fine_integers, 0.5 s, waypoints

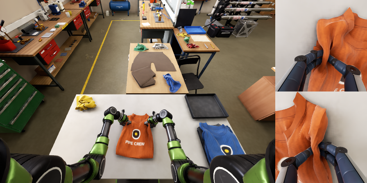R 452 -112 20, 0 11 -99, -7 -99 -11, 3, tips 0 -21 143, 12 -1 144, -12 -2 145. L 466 109 22, 0 -11 -99, -7 -99 11, 2, tips 0 19 143, 12 0 144, -12 -1 145. Base. Head 0 52. Camera 107 0 954, 62 0 -78, 0 -100 0
45157,-11207,1980,-30258,1081,114,254,0,-2128,14348,1151,-123,14413,-1152,-205,14528,46599,10899,2156,30319,-1054,97,221,0,1913,14307,1152,38,14450,-1152,-74,14518,0,0,0,11,9016

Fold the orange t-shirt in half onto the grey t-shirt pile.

44878,-11300,5979,-30594,1031,-859,0,0,618,13126,1152,-1957,13327,-1152,-2361,13258,46090,11138,6046,30616,-900,1002,0,0,-710,13008,1151,1932,13254,-1151,2014,13320,10,1,0,4,9029
